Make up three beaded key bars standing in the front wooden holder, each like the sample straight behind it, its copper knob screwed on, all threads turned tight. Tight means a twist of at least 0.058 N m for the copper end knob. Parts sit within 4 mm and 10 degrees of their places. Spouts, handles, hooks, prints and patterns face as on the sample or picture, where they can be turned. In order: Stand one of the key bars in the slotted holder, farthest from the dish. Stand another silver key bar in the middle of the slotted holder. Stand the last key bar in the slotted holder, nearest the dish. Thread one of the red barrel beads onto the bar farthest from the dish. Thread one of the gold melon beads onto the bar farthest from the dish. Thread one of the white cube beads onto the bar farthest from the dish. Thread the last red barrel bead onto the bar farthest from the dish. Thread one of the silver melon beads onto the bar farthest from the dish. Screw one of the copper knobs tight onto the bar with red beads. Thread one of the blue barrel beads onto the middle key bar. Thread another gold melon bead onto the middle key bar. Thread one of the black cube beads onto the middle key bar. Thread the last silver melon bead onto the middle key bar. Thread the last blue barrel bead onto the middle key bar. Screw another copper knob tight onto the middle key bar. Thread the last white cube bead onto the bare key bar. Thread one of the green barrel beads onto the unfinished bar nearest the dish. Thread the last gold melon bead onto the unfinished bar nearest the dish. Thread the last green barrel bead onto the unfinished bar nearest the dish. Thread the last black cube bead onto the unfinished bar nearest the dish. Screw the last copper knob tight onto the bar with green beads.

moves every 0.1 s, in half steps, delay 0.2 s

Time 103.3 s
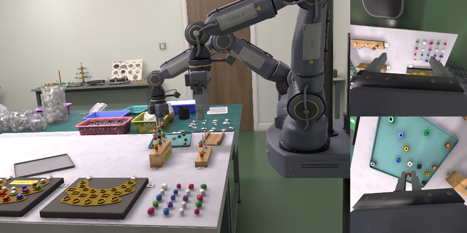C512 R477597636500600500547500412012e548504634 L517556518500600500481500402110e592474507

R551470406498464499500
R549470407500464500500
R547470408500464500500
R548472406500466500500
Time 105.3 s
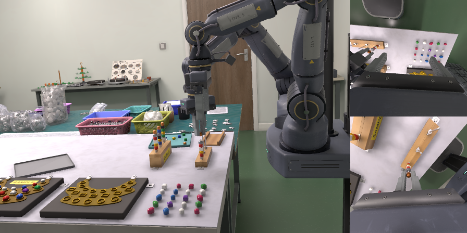C512 R515582560500600500585500553012e565491611 L517556518500600500481500402110e591474507

R503498502500400500500
R503498502500400500500
R502500501500402500500
R502500501500402500500
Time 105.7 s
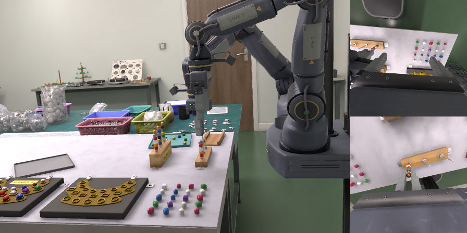C512 R515582560500600500527500596012e562493616 L517556518500600500481500402110e591474507

R503498502500402500500
R503498502500414500500
R502500501500426500500
R502500501498436499500e478518521
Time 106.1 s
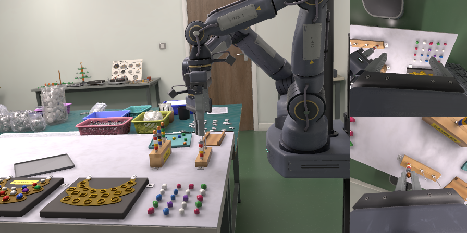C512 R515582560500600500456500590012e557496620 L517556518500600500481500402110e591474507

R502498501498464499500
hold
hold
hold
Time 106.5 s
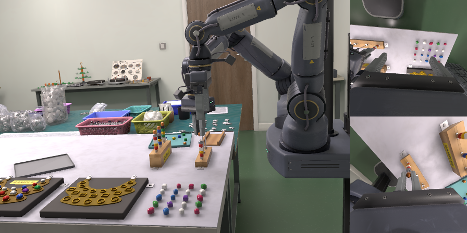C512 R515582560501600500422501562012e554498624 L517556518500600500481500402110e591474507

hold
R503502502
R503504502
R503508502
R503510502
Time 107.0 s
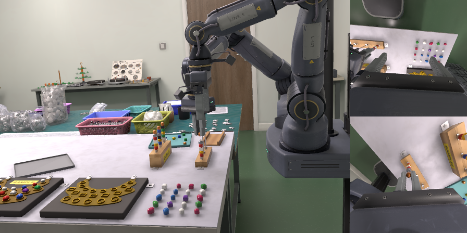C512 R515582560501600500422501562012e554499624 L517556518500600500481500402110e591474507

R503512502
R502510501
R502506501
R503504502
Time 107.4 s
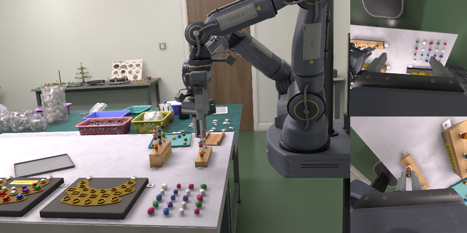C512 R515585560501600500422501562012e553499624 L517556518500600500481500402110e591474507

R503502502
hold
hold
R503502502500544500500
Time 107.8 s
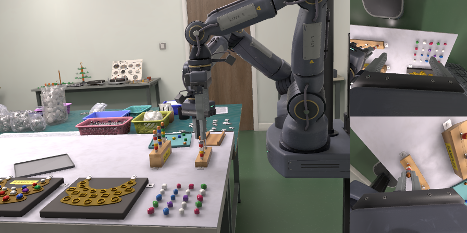C512 R515586560500600500422500562012e553499623 L517556518500600500481500402110e591474507

R503502502502590501500
R504502501502610501500
R503502502500614500500
R503502502500614500500
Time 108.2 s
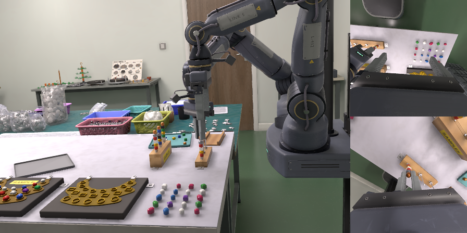C512 R515586560500600500453500588012e554498622 L517556518500600500481500402110e591474507

R502502501500612500500
R502502501500614500500
R502502501500612500500
R503502500500612500500
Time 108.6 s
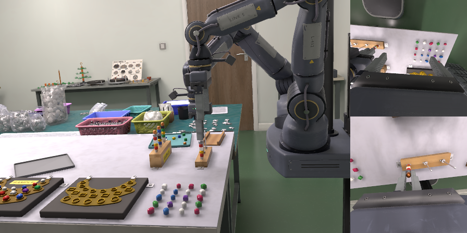C512 R515586560500600500534500594012e559495617 L517556518500600500481500402110e591474507

R503502500500612500500
R502502501500616500500
R502502501500614500500
R503502502500614500500
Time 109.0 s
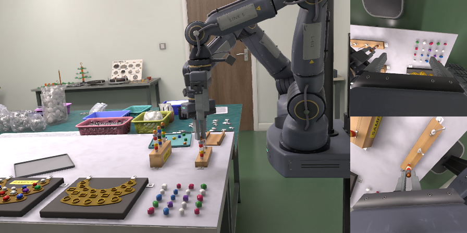C512 R515586560500600500592500540012e563492612 L517556518500600500481500402110e591474507

R503502502500612500500
R503502502500614500500
R502502501501614498500
R502502501501614498500e524504460
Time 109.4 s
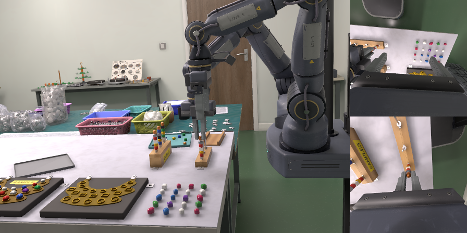C512 R515586560500600500591500459012e568491606 L517556518500600500481500402110e591474507

R503502502500612500500
R503502502500614500500
R503502502500614500500
R503502502500614500500
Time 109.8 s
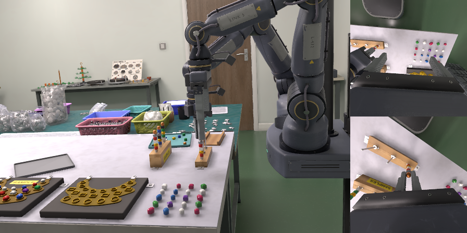C512 R515586560500600500532500405012e573491599 L517556518500600500481500402110e591474507

R503502502500614500500
R503502502500612500500
R503502502500614500500e525514459
R503502502500614500500
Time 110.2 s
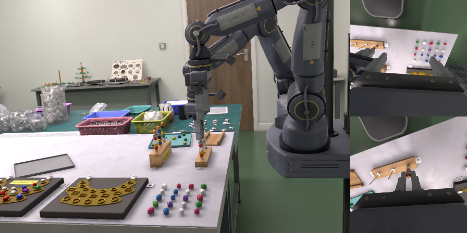C512 R515586560500600500452500412012e577492593 L517556518500600500481500402110e591474507

R504502501502614501500
R504502501502614501500
R502502501500614500500
R502502501501614498500
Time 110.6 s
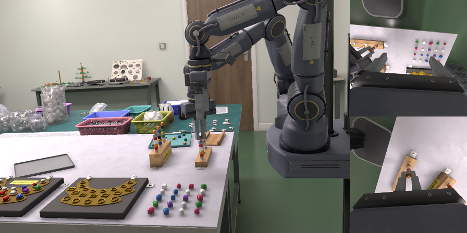C512 R515586560499600499403499476012e582494585 L517556518500600500481500402109e591474507

R503502500502610497500
R504502501501568498500
hold
R503502502500504500500
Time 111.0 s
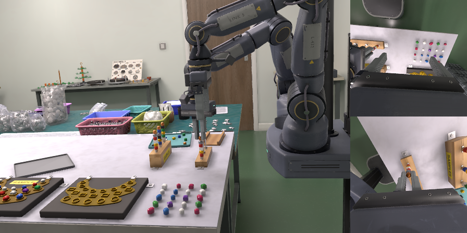C512 R515586560500600500414500550012e586498579 L517556518500600500481500402110e591474507

hold
R503502502500500500510
R503502502500500500507
hold
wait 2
